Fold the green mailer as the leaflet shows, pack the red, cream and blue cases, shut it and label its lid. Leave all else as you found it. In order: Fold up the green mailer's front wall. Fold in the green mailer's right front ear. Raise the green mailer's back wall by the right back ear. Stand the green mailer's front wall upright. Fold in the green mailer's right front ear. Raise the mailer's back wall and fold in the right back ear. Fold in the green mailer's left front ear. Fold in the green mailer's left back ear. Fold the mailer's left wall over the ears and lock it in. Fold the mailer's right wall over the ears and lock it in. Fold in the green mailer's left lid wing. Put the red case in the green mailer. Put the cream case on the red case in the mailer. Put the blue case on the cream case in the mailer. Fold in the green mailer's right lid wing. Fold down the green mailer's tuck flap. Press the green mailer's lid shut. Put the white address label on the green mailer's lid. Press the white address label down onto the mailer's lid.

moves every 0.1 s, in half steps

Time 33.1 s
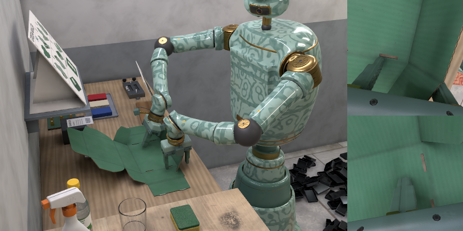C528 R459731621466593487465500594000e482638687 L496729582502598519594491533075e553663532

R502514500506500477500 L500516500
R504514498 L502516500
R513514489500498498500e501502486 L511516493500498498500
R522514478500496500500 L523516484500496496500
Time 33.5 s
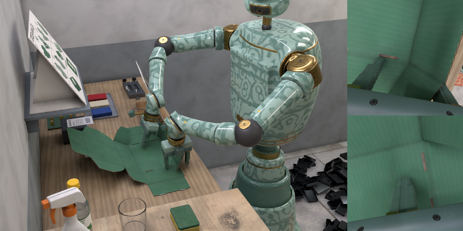C528 R459731621474596490465500594000e482637684 L496730582500598519594493533075e554664531

R530514469500494498500 L532516477502494494500
R531514467 L536516473502494494500
R528514470500496498500 L536516473502494494500
R528514470500494498500 L536516473499494492500
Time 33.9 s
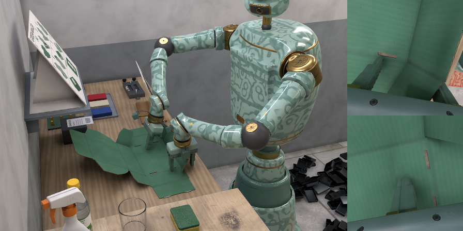C528 R464731616475596490462500592000e482637680 L501730579499598519593494536075e559664526

R528514470 L536516473499494492500
R528514470498496498500 L536516473501492492500
R530514469498494498500 L538516473501492492500
R528514472 L536516475499494492500
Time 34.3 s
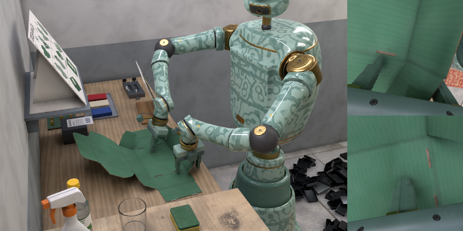C528 R469731610475596488459500591000e483637676 L507730574498598519592494539075e565664520

R518514480500498498500 L527516482
R511514489500498498500
R505514494
L508516495
L508514495
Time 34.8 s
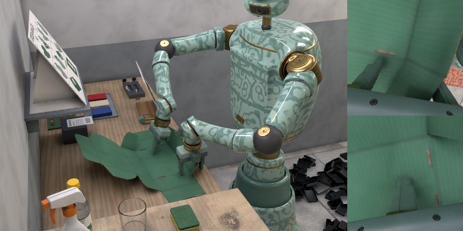C528 R471731608475596488458500591000e483638674 L510730573498598519592494540075e567663519

R504518498 L504504500
R504520498 L497492506
L484490529500498496500
L468492551500500500512
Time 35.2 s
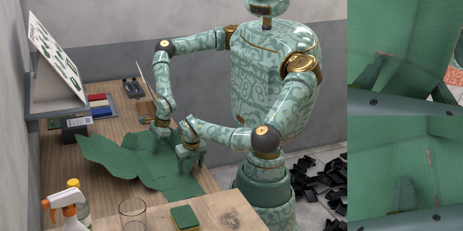C528 R471731608475596489458500591000e483638674 L509729575500598518591493540075e564663521

R504520498 L459496560500502502500
L454498556498502502520
L454500532498500500500
L458504507500500498503
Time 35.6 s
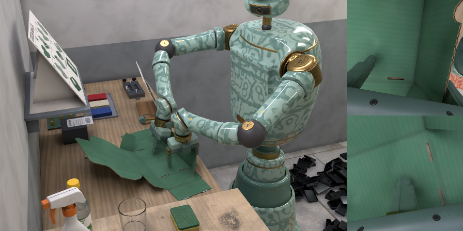C528 R471731608475596488457500590000e483638674 L500728585499598518592494538101e555663529

R500520498 L459506495502500496500
L461508495
L472514496502500498500
L486520497
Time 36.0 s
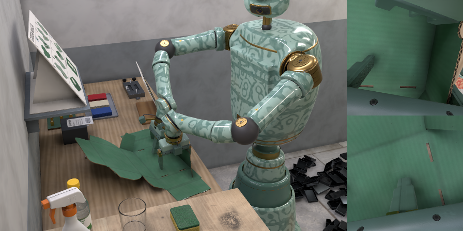C528 R471731608475596488458500591000e483638674 L493729585502598519592491538104e551663535

L494520497
hold
L496518496
hold
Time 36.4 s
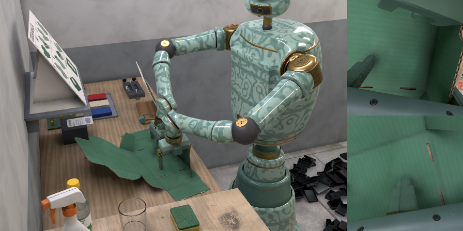C528 R471731608475596488458500591000e483638674 L493730585500598518592493539103e551664535

R502516500
R502500500 L496518498
R500476504 L498518500
R490448521500498494500 L502520502
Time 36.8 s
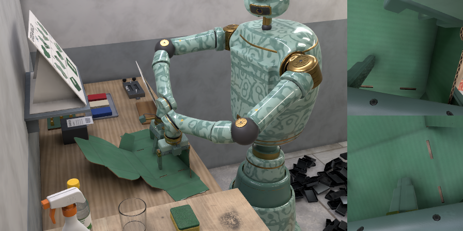C528 R471729608476596488457501591000e483636675 L492730585499598518592494539103e551664535

R483430542499494490500e491446559
R477424558499492486500e494446577
R475424566499492482500e501452584
R488432575502494480500
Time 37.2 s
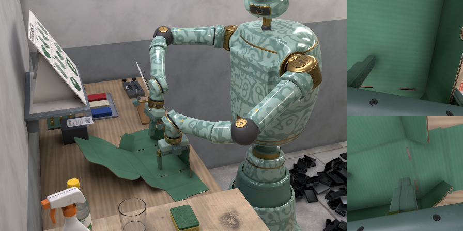C528 R467713620485598486454506588000e481626691 L492730585498598518592494539103e551664534

R507444582504494480500
R535468583508496481500
R555494582513498485500
R556524568513500487500
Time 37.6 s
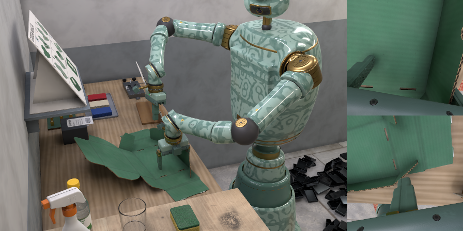C528 R474705637498600491452507587000e484620707 L492730585498598518592495539103e551664534

R540548551509500489500
R518568529
R497574506
R473562492502500498500
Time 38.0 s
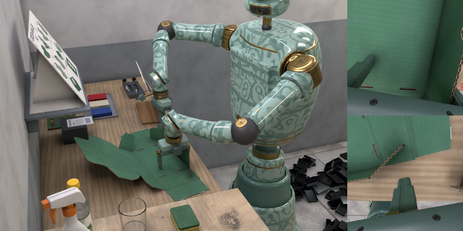C528 R479718644503600494452506588000e484627709 L492730585498598517592495539103e551664534

R454540482
R451520462
R460506447
R479500438
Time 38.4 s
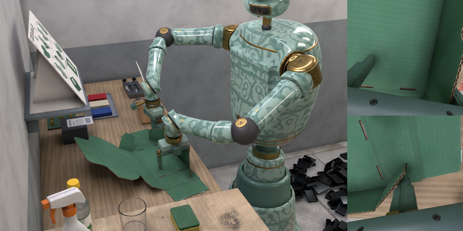C528 R470723637504600495453506588000e482632699 L492730585498598517592495539104e551664534

R497500436
R511502441e496498446
R514500453
R492496475496500504500
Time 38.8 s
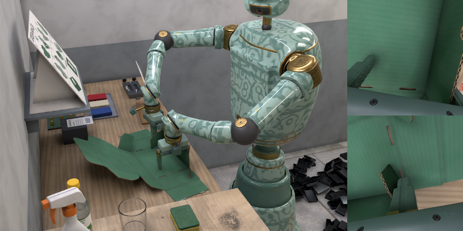C528 R471723625503600495452506588000e481632688 L492730584498598517592495539104e551664535

R463490495493500509500
R447486510489500513500
R441486515489500515512
R453488510493500513500
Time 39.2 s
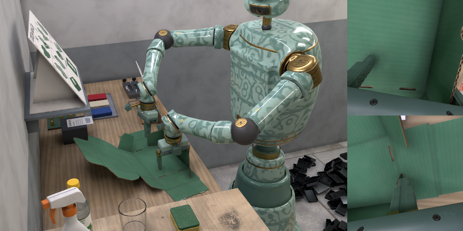C528 R462721626495599489452507587000e481631692 L492730584498598517592495539104e551664535

R464488501495500510540
R465488493495500508500
R459492485495500508523
R452496478495500510500
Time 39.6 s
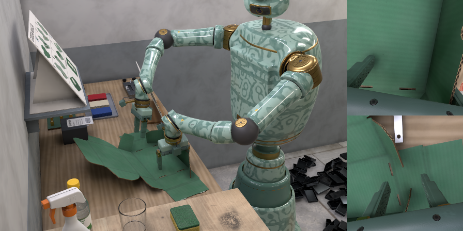C528 R454718624488598485451508587063e482631693 L492730584498598517592495539104e551664535

R446496472495500510507
R443494471495500510500
R448496474495500508500
R466498483
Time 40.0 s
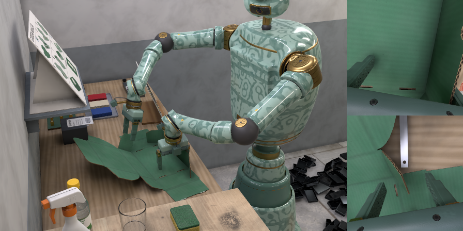C528 R442717619481596481450507587070e481634688 L492730584498598517592495539104e551664535

R487500493498500502500
hold
hold
hold
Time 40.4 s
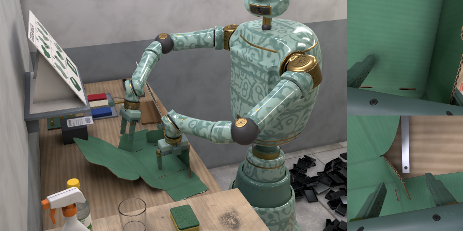C528 R441717618480596480450507586070e481634687 L492730584498598517592495539104e551664535

R498502500
R496502500
R496504500
hold
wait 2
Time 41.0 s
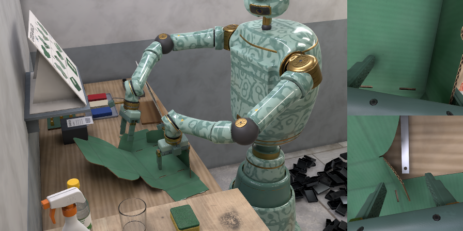C528 R441717618480596480450507586070e481635687 L492730584498598517592495539104e551664535

R508506479498500502500
R517508462498500506483e500496472
R519504464505500508500e501488466
R516496475509502507460
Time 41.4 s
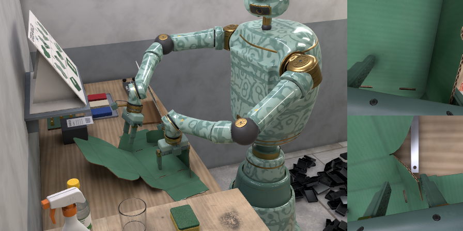C528 R444718612476595481450505587053e482634682 L492730584498598517592495539104e551664535

R509496487505502508460
R502500498501502508475
hold
hold
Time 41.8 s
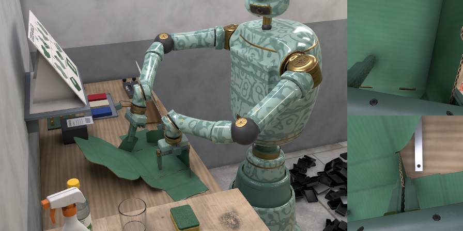C528 R445717611471594483451501587002e482632680 L492730584498598517592495539104e551664535

hold
L506520503
R498502502500502500507
R509502507498502504500 L508522503
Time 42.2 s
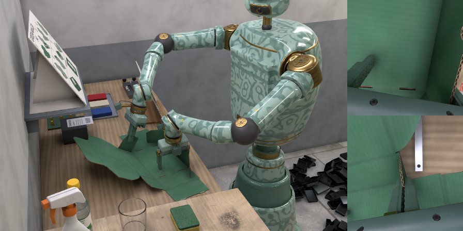C528 R445717611471594483451501587002e482632680 L492730584498598517592495539104e551664535

R519504514497502510500
R532508521495500512500
R540514527495500514500
R542524527493500515500
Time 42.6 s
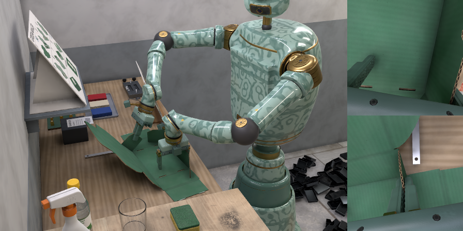C528 R451718614462590478451501587003e481632687 L492730585498598517592495539103e551664535

R540534523493500515500
R534540519495500512500
R525544516495500512500
R519542512495500510500e505538510
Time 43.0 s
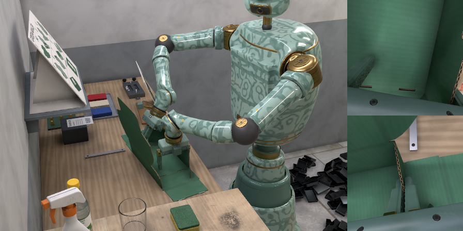C528 R458723618452584473451500587003e482639693 L492730585498598517592495538104e551664535

R513540509495502506500e504532506
R506536505496502502500
R504534504500502498507
R502528502
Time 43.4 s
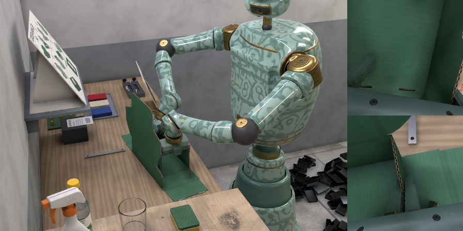C528 R460728619447579470451500587003e483643694 L492730585497598517592496538104e551664535

hold
hold
R500522502
hold
hold
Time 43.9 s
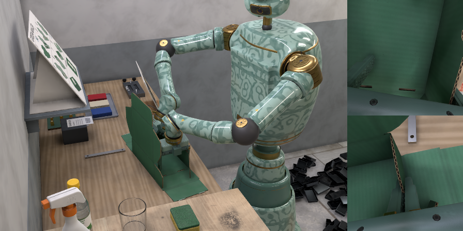C528 R460729619448581471451500587003e483643693 L492730585497598518592496538104e551664535

L508504501502492496500
L514488497500484500500
L534482475500486502500
L553484456498494502479
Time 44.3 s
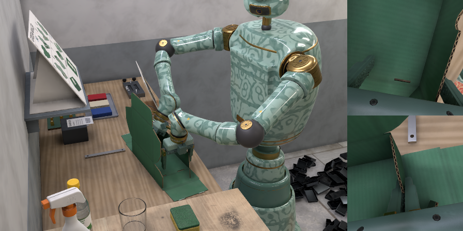C528 R460729619449581471451500587003e483643693 L497727581493598516589498546103e555663529

L562492445498498502500
L558496443498500502471
L540500445498500500500
L518502450496500500484
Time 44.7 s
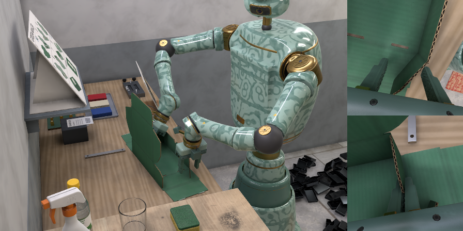C528 R460729619449581471451500587003e483643693 L507726569491599514588501547046e567661518

L483502465494500500500
L452500482490498503495
L440500505490498503500
L446500525490500501496
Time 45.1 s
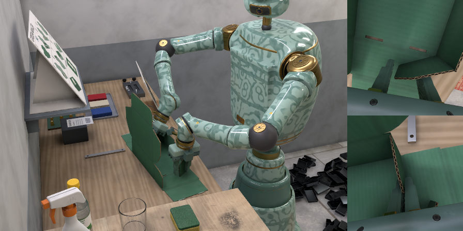C528 R460729619449581472451500587003e483643693 L499727567490599508588505547035e563661520

L461500543496500498500
L475500562502500496481
L492500569507500489500
L503500562509502483491
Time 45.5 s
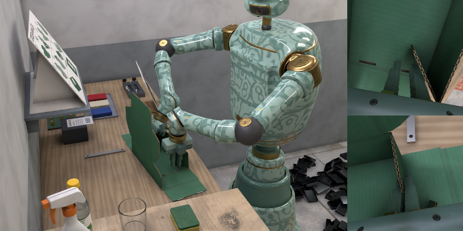C528 R460729619449581472451500587003e483643693 L495727579496599509589499546006e554661529

L510500549509502483500
L511500537509502485500
L508500521
hold
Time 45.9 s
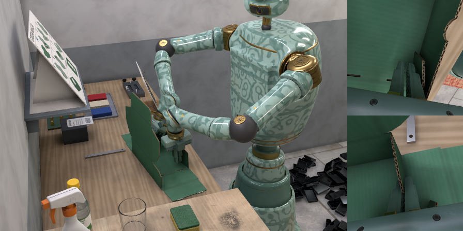C528 R460729619449581472451500587003e483643693 L497726586505599514589489545006e550661534

hold
hold
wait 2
L498502498
hold
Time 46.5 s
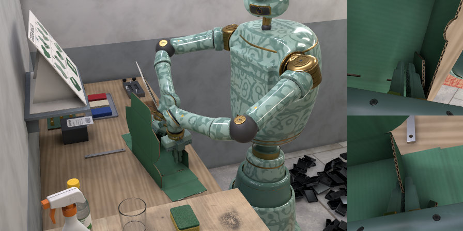C528 R460729619449581472451500587003e483643693 L497727586505599514589490545006e550661534

hold
hold
L505498465503478508500
L512496431505458518500
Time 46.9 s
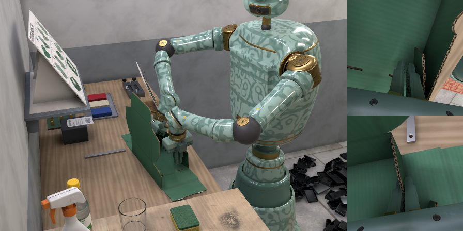C528 R460729619449581471451500587003e483643693 L497726581499599515584493554006e552661531

L515496416510450519500
L513494419515448517494
L508490427521450512500
L506486431527452508500
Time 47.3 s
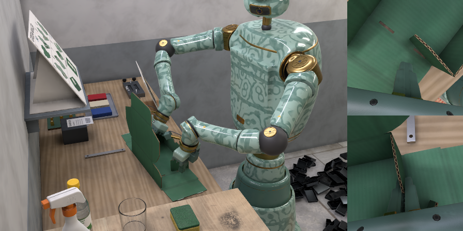C528 R460729619449581472451500587003e483643693 L500724564480595524558492581000e570662516

L505486435530452504500
L503486438532452501500
L493488442532454499500
L481488445532454497500
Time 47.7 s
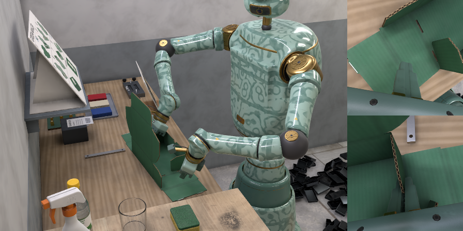C528 R460729619449581472451500587003e483643693 L500721551469588536527471592000e584661509

L464492451530452494500
L450494456529452490500
L437496461531454485500
L429498466531456485500
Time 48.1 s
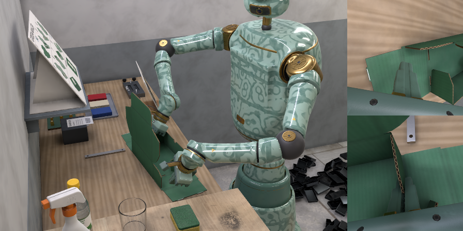C528 R460729619449581472451500587003e483643693 L489720542462581544491450586000e581662510

L426504482531460487500
L432510502531464489500
L450518530526478498500
L476524554517492507500
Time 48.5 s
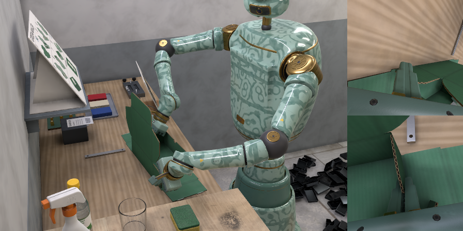C528 R460729619449581472451500587003e483643693 L476722544456573552472434570000e571665517

L511522555501496512500
L536516545487492513500
L540518549472492506500
L533520556462492497500
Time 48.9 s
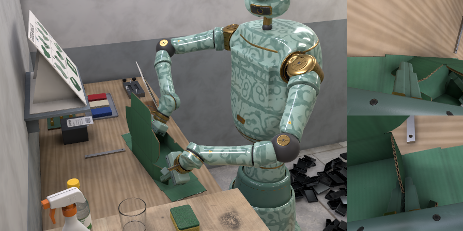C528 R460729619449581472452499588003e483643693 L483724553448576539471441576000e579667514

L521522562455492486500
L503514560450492480500
L493502557452492478500
L485498557458492479500
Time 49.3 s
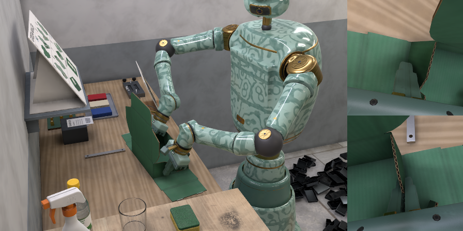C528 R460729619449581472452500587003e483643693 L484727566459591508460474588000e568665520

L468498553473494488500
L455498544490498495500
L454498528
L461498513
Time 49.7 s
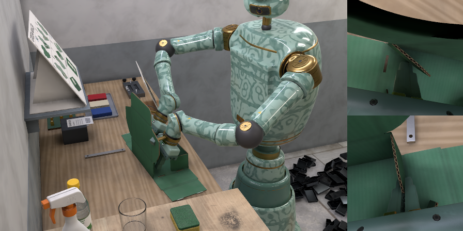C528 R460729619449581472452500587003e483643693 L476726574462593500458483589000e555665531

L478500504
L492500501
hold
hold
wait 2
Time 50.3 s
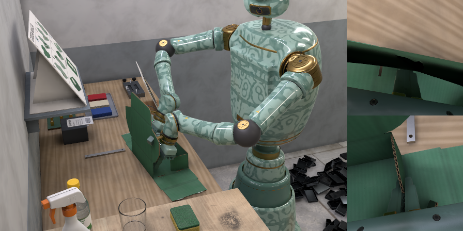C528 R460729619449581472451500587003e483643693 L474726574462593500458483589000e553665533

L521498516493500491500e490490505
L547494532488500481500e481484512
L557492539488498475500
L555494534490498473500
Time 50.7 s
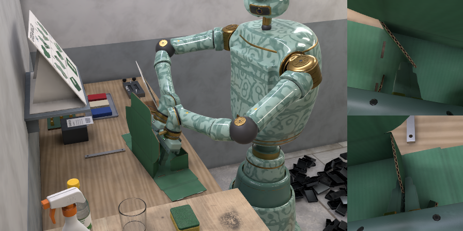C528 R460729619449581472452500587003e483643693 L482725580473596494456493590000e550662535

L534498521494498480500
L511500507497500490500
hold
hold
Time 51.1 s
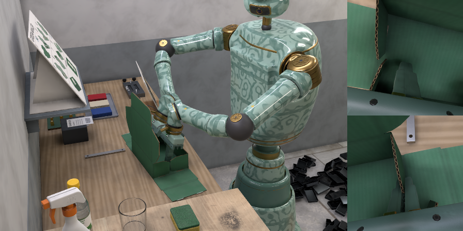C528 R460729619449581472452500587003e483643693 L486725582481598491456500590000e548661537

L495508484486498497500
L491512469473496494500
L497510464480496496500
L507506465492498497500
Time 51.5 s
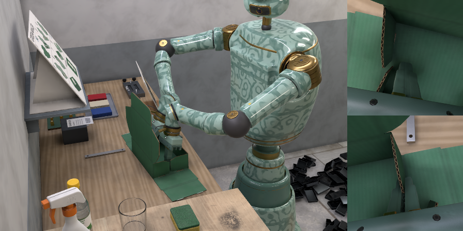C528 R460729619449581472452500587003e483643693 L486726577484596478454512588000e546660540

L513502467498500498500
L514502471
L509502483
L502496494502500500500
